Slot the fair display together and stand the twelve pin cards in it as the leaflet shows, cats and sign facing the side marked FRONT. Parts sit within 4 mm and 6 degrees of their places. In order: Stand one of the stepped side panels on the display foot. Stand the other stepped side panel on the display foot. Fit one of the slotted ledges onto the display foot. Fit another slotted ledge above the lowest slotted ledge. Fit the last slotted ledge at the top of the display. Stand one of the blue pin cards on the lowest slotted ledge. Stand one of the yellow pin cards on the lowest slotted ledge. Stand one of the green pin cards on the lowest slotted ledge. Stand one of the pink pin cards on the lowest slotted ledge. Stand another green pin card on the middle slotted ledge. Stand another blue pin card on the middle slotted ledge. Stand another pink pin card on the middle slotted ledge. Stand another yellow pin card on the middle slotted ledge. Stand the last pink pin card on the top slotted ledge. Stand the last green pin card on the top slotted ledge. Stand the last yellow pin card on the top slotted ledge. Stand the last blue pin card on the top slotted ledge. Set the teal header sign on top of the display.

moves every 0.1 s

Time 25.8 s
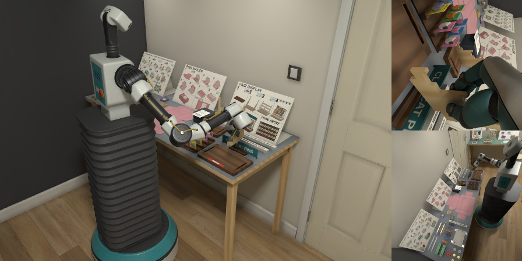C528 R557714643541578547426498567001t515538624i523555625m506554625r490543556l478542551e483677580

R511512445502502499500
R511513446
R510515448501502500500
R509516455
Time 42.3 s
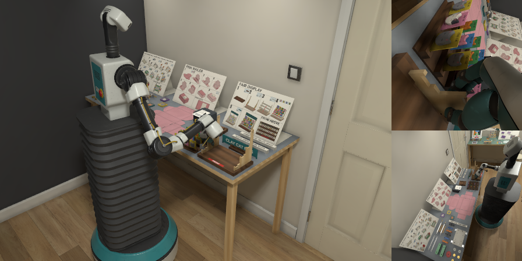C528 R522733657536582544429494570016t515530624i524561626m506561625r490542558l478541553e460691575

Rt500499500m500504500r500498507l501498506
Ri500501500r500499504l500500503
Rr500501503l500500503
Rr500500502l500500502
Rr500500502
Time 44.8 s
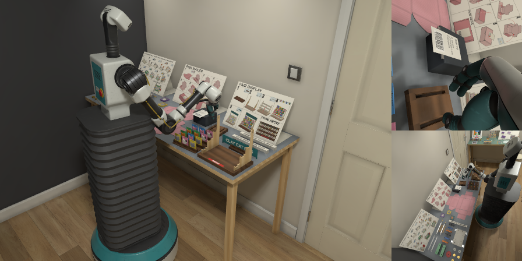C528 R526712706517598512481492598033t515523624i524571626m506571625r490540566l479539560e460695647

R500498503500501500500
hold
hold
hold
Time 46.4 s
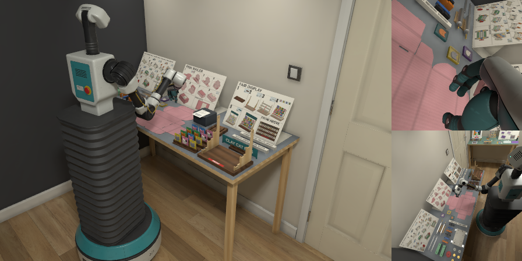C528 R458712770510598518441492581033t515523624i524571626m506571625r490540566l479539560e427695685

B482541581
B482540578
B483538575
B484536569
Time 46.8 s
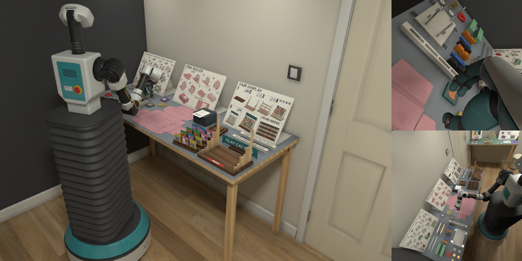C528 R414712789506598519425492565033t515523624i524571626m506571625r490540566l479539560e402695700

B487532561
B489528554
B491523546
B493518535
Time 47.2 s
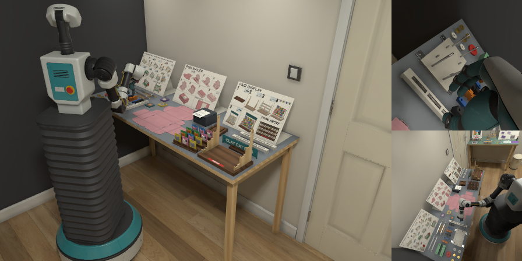C528 R383712796503598520416492553033t515523624i524571626m506571625r490540566l479539560e383695706

B495513524
B497507513
hold
hold
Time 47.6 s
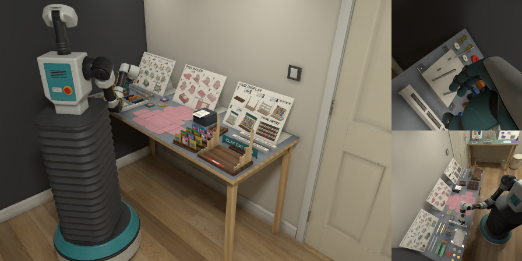C528 R376712797502598520414492550033t515523624i524571626m506571625r490540566l479539560e377695707

hold
hold
hold
hold
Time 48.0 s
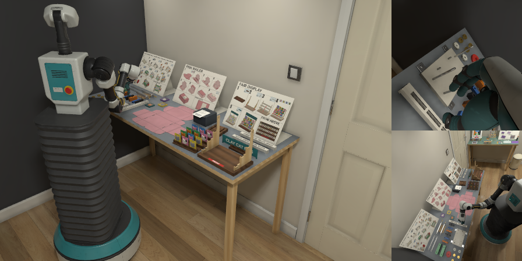C528 R376712797502598520414492550033t515523624i524571626m506571625r490540566l479539560e377695707

R501502503499502500500
R505506508497504501500
R509512516495507501500
R511517522493509502500
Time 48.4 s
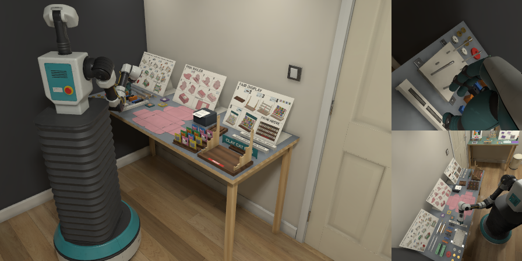C528 R379715801502599515417493556033t515523624i524571626m506571625r490540566l479539560e379694709

R513521526491512502500
R514523528491513502500
R513522526491512501500
R511521522493510501500
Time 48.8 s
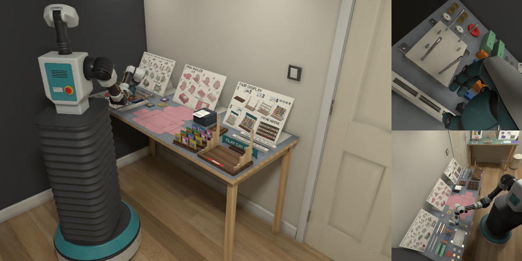C528 R384725811501600502427499569033t515523624i524571626m506571625r490540566l479539560e383687718

R507518514496507501500
R503515506
R500508500
R499502499
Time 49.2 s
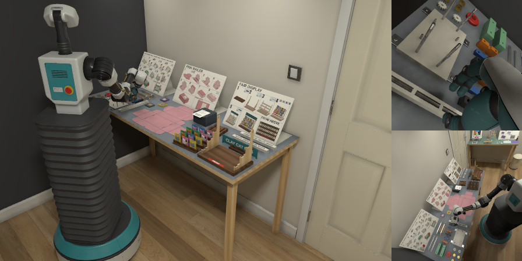C528 R385730813500600500431500572033t515523624i524571626m506571625r490540566l479539560e385684721

hold
hold
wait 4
R499503499
R499509499
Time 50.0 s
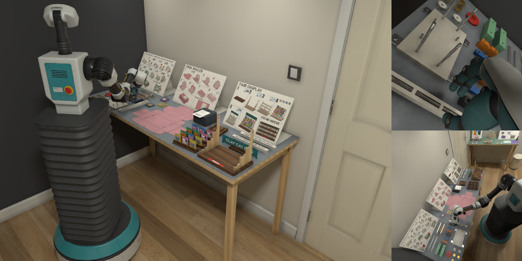C528 R385731813500600500431500572033t515523624i524571626m506571625r490540566l479539560e385684721

R500514499
R500516499
R500516499
R499516499t500506500i500494500m500495500
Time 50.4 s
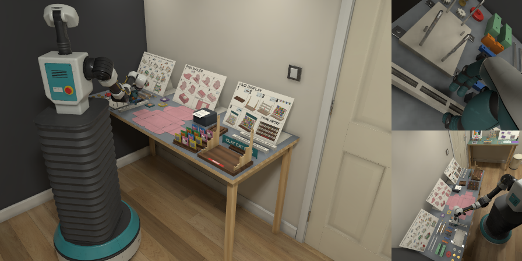C528 R386737813500600500431500572033t515523624i524571626m506571625r490540566l479539560e385684721

R499514499
R499511499i500494500m500495500
R499506500t500505500i500494500m500495500
Ri500493500m500495500
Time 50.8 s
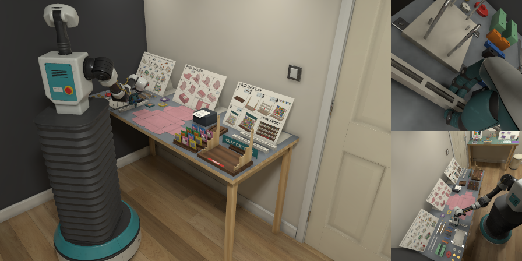C528 R386742813500600500431500572020t515529625i524564626m506565626r490540566l479539560e385683722

Rt500499500i500499500m500494500
Rt500504499i499496499m500498499l500500499
R500499498t501511497i499494498m500497498r500501498l500501498
Rt502517495i499492497m500496497r500500497l501500497
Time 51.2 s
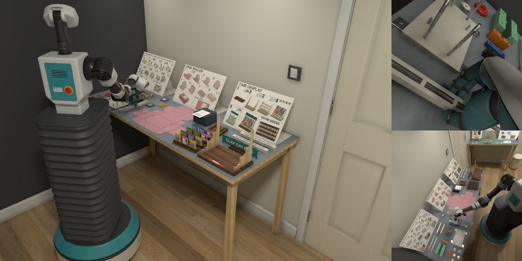C528 R386742813500600500431500572018t515529625i524562626m506562625r490540565l478539559e385683722

Rm499495497r500500497l501501497
Rt501516495i499491497m499493497r500500497
Rt501515496r500500497l501500498
R498494500m500493498r500500497l500500498
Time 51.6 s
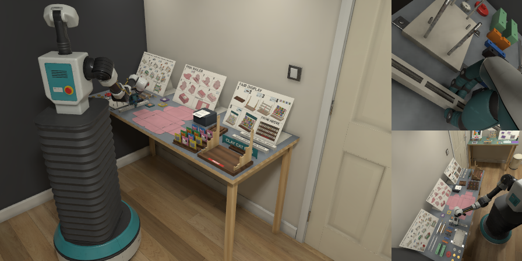C528 R386742813500600500431500572017t515530624i524562626m506562625r490540561l479540556e385683722

R498488500
R499477500r500501497l500500498
R499466499
R498460492r500501498l500501498
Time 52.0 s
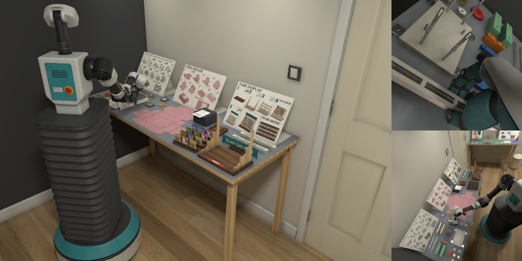C528 R386735813500600500431500572017t515530624i524562626m506562625r490541558l479540553e385684721

R496462479
R495471466r499501498
R495479461l500501499
R495485465
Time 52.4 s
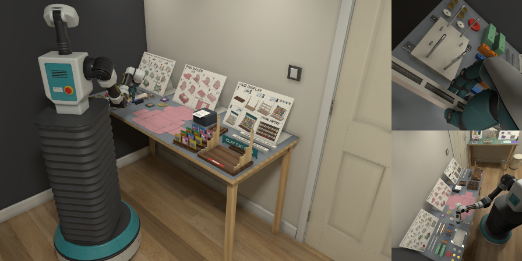C528 R384724803500600501431499572017t514530624i524562626m506562625r490542556l478541552e383691713

R496490474
R497494484
hold
hold
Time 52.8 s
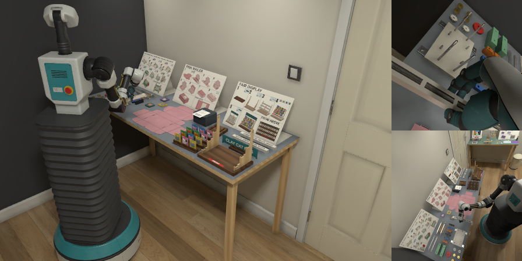C528 R384721796500600500431500572017t514530624i524562626m506562625r490542556l478542551e382695708

Rt503516495r500501500
hold
R499497499
R499492499e501494501
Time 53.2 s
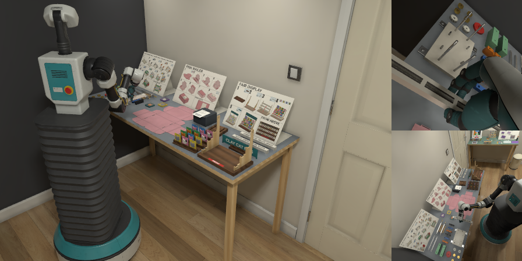C528 R383721796500600500431500572017t515530624i524562626m506562625r490543556l478542551e382695708

R499484499e501485500
R499475500e501476500
R499473499e501473500
R499475499e501474500
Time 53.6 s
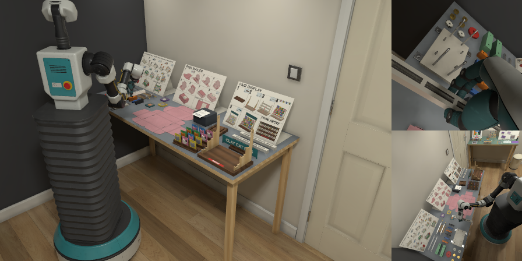C528 R384712796500600500431500572017t515530624i524562626m506562625r490543556l478542551e382688708

R499481499e501477499
R499489499
hold
hold
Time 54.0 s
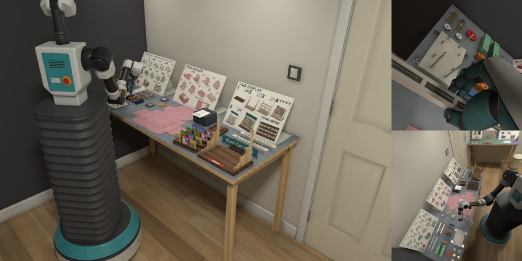C528 R384709796500600500431500572017t515530624i524562626m506562625r490543556l478542551e382681707

hold
hold
hold
B500499499
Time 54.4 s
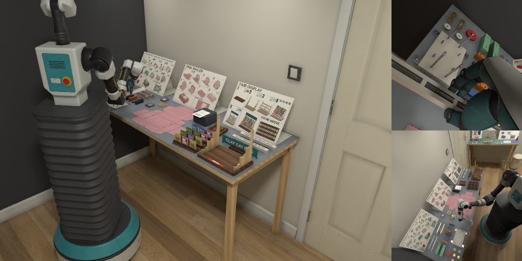C528 R384709796500600500431500572017t515530624i524562626m506562625r490543556l478542551e382682708

B500495497
B500490492
B499483487
B499477482
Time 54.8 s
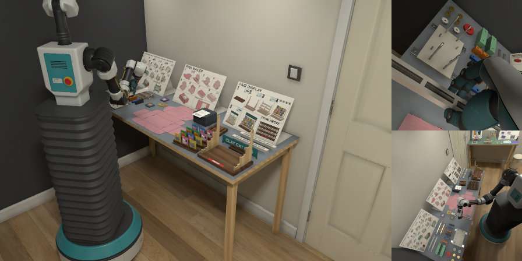C528 R392709794500600500433500574017t515530624i524562626m506562625r490543556l478542551e387682706

B499471478
B499465473
B499460470
B498456466
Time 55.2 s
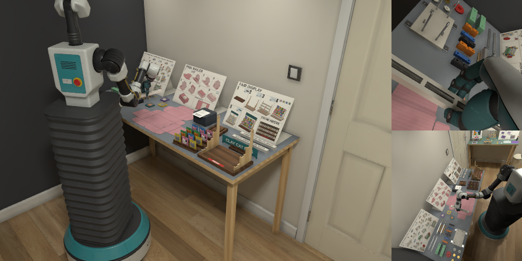C528 R417709786500600500439500579017t515530624i524562626m506562625r490543556l478542551e404682700

B498453463
B497449461
B497446459
B497444457
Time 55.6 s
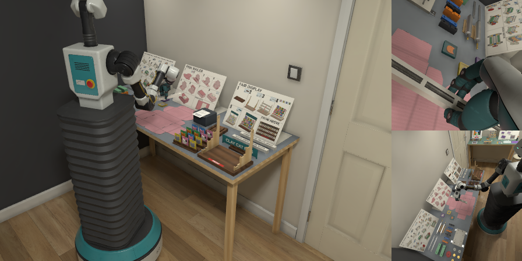C528 R453709771500600500448500586017t515530624i524562626m506562625r490543556l478542551e428682687

B497443455
B497443455
B497443455
B497443456
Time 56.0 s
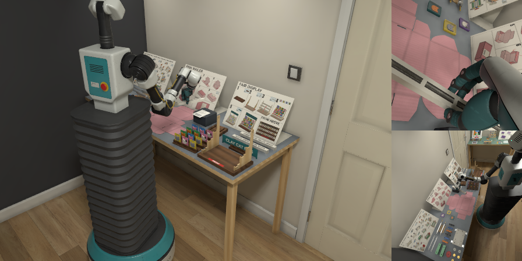C528 R490709750500600500460500592017t515530624i524562626m506562625r490543556l478542551e454682671

B497445458
B497448460
B497451462
B498455465
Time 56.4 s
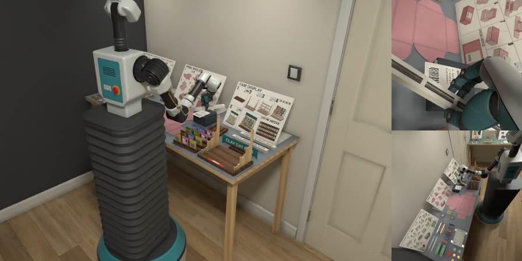C528 R520709727500600500471500596017t515530624i524562626m506562625r490543556l478542551e475682652

B499458468
B499463472
B499468475
B499474480
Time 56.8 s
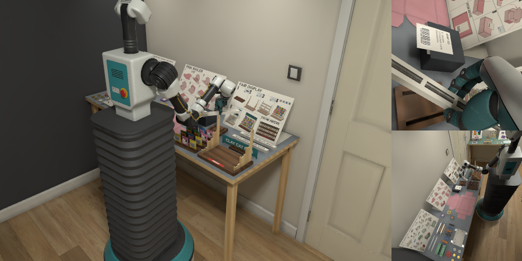C528 R540709710500600500479500598017t515530624i524562626m506562625r490543556l478542551e490682637

B499480484
B499487490
B500493494
hold
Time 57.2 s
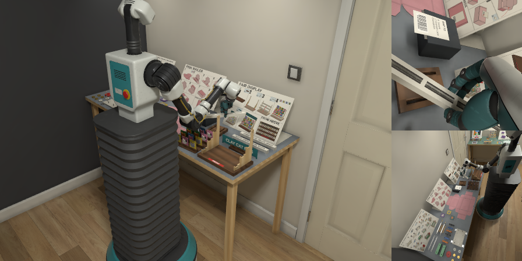C528 R545709703500600500482500598017t515530624i524562626m506562625r490543556l478542551e495682631

hold
hold
hold
hold
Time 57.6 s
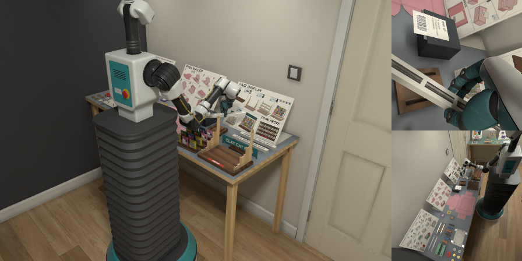C528 R545709704500600500482500598017t515530624i524562626m506562625r490543556l478542551e495682631

hold
hold
hold
hold
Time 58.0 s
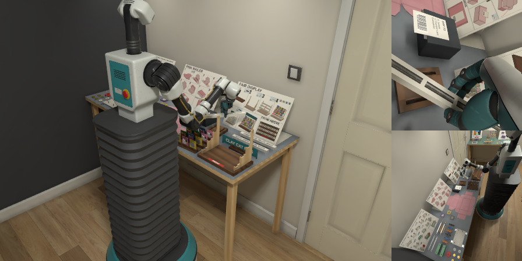C528 R545709704500600500482500598017t515530624i524562626m506562625r490543556l478542551e495682631

R499491499500503500500
R498482497500506500500
R497472488500510500500
R494466477499512500500
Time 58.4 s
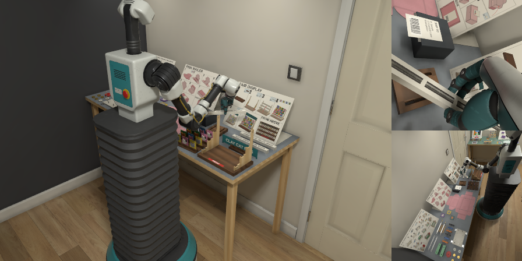C528 R545702701500600500491500600017t515530624i524562626m506562625r490543556l478542551e494682631

R492465464499513500500
R490467455499513500500
R490469449499512500500
R490471447499512500500
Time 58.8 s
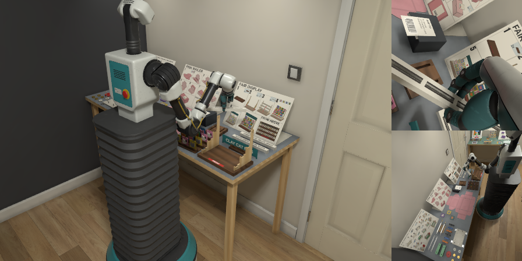C528 R542690684500600500508500600017t515530624i524562626m506562625r490543556l478542551e492687622

R490477446498513500500
R489485445498514501500
R489498444498516501500
R489510444498517501500
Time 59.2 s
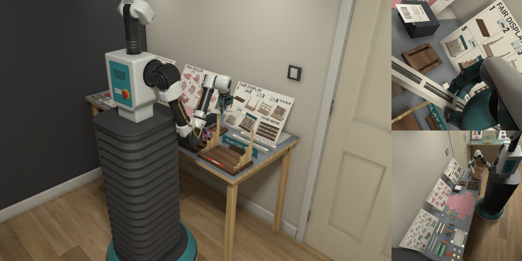C528 R538686663500600498527502596017t516530624i524562626m506562625r490543556l478542551e494691603

R489524448499518500500
R490533453499517500500
R491539459499516500500
R492542461499516500500
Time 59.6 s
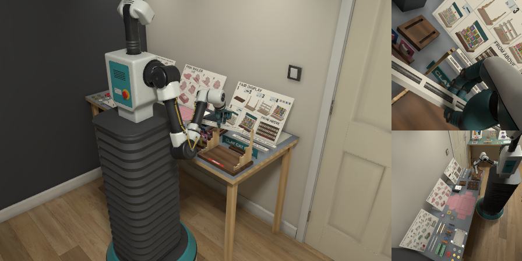C528 R535699644499600497548503587017t516530624i524562626m506562625r490543556l478542551e487691571

R492543463499516500500
R493544463498516500500
R493544463499515500500
R494543465498515500500
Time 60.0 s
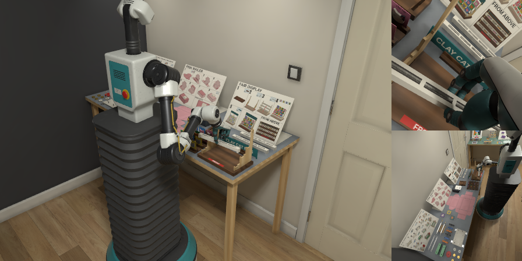C528 R532717629498600497566504575017t516530624i524562626m506562625r490543556l478542551e475684550

R498539475497511503500
R503532489495508507500
R507522500495504508500
R507513506496501507500
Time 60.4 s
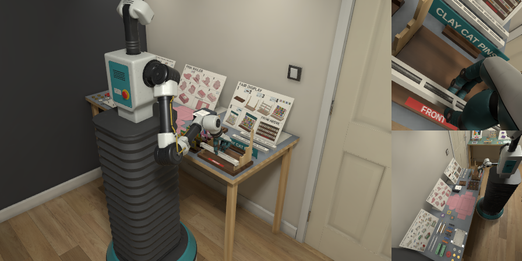C528 R533728625489599492572514568017t516530624i524562626m506562625r490543556l478542551e473682548

R504506505497500504500
R501501503
hold
hold
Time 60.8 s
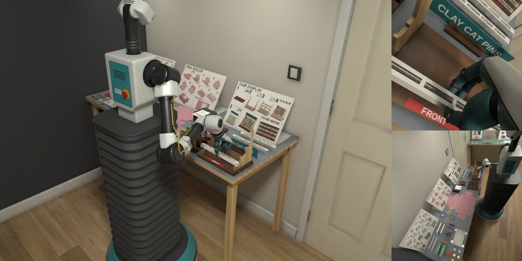C528 R534729625487599490571517568017t516530624i524562626m506562625r490543556l478542551e474684550

hold
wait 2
R501500503
hold
hold
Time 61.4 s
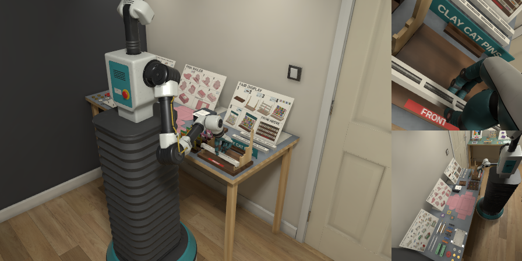C528 R534730626487599490571516568017t516530624i524562626m506562625r490543556l478542551e474684551

hold
R500501501
R500503501501500499500
R500505501
R500504501
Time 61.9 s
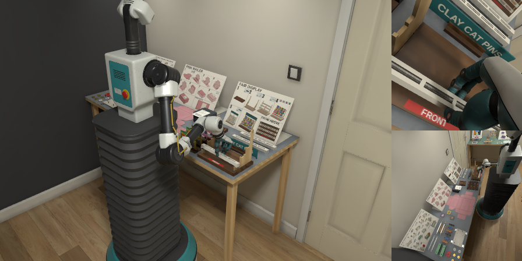C528 R534731626487599491571516568017t516530624i524562626m506562625r490543556l478542551e473684551

R499502502t501515496i498491497m500493497
R498501503499501499500
R498501503498501498500
R499502503497500498500
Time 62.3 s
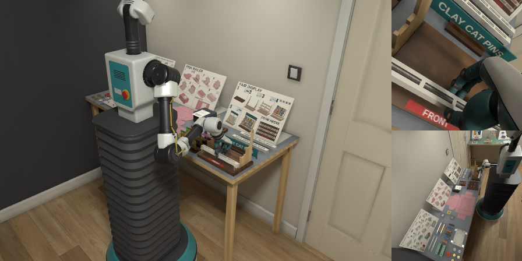C528 R534732626489599490572515567017t515530624i524561626m507562625r490543556l478542551e471686553

R500502503
R501500503499500499500
R502499503
R502499503501500498500
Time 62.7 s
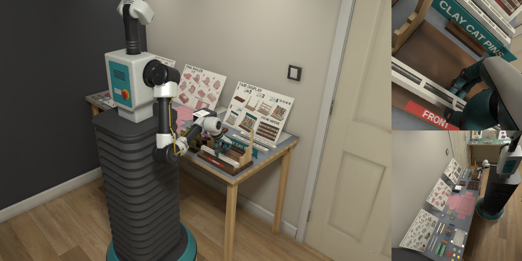C528 R534733626490599488572515567017t515530624i524561626m507562625r490543556l478542551e469687556

R501500501504500495500
R499501499508500492500
R497501498509500491500
R497502498508500492500
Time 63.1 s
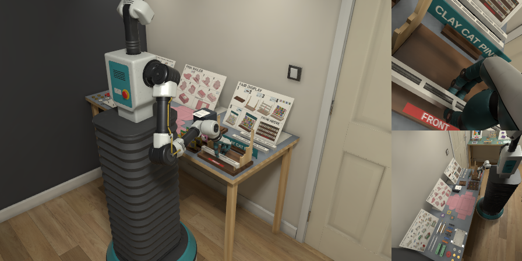C528 R534733626499600496573504568017t515529625i524561625m507562625r490543556l478542551e465684551

R497502500
R498502501502500498500
hold
hold
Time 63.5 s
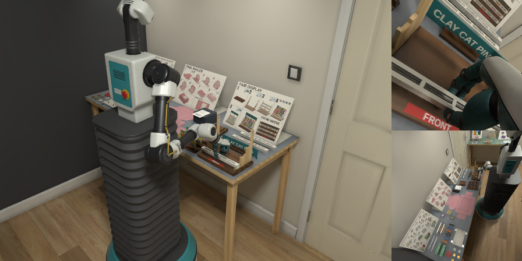C528 R534734626503600501573497568017t515529625i524561625m507562625r490543556l478542551e462683550

R500500501
hold
hold
Rt501508498i499496499m500497499
R500499501t500499500i500499500m500499500
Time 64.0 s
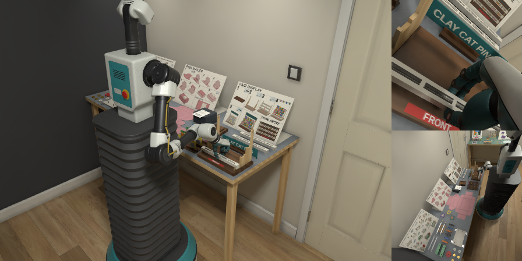C528 R534734626503600501573498568018t515529625i524561626m507562625r490543556l478542551e462683549

Rt500498500i500502500m500502500
Rt500496500i500504500m500504500
Rt500495500i500507500m500506500r500499502l500499501
Rt500497500r500497503l500499504
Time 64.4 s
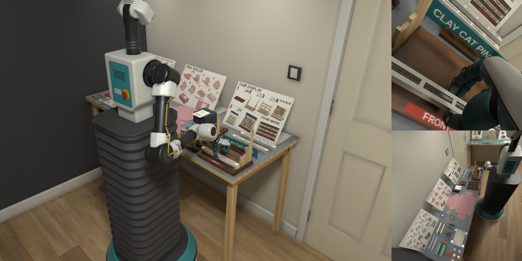C528 R534734626503600501573498568028t515524625i524567626m507567625r490542557l478541552e462683549

Rt500499500m499503500r500498506l500499503
R499494501t500501500r500499504l501499505
R499486501l501499504
R504479506t500499500i500502500m500502500r500500502l501499504
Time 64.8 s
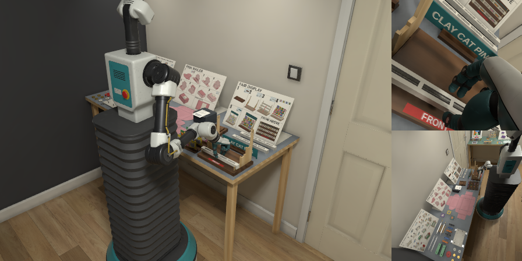C528 R534731626503600501573498568030t515524625i524569626m506569625r490540562l478539558e463683548

R513476515r500500502l500500502
R524479526500499501500r500500502
R533487536r500500502
R540494542r500500502
